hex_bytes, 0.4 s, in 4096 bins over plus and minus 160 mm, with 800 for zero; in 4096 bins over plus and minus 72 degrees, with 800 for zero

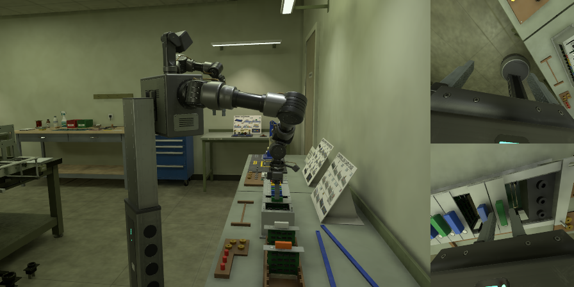R 273 463 1459, 0 100 0, -16 1 -99, 28. L 21 127 2139, 0 100 0, 49 0 -87, 110. Base. Camera 605, 0 15 99, 100 2 0

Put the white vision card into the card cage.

822B9E6AC800800800BE8800800800800800800000800800800
